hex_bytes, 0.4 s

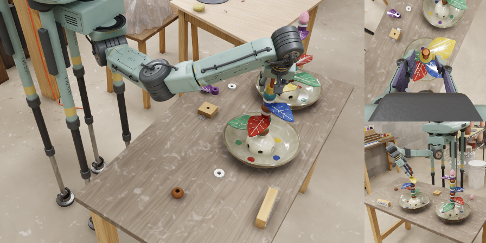R 283 699 955, 7 87 49, 99 0 -15, 46. Base. Camera 998, 0 67 74, 100 0 0

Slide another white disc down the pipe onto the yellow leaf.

7635A169778682C8B99DE800800800
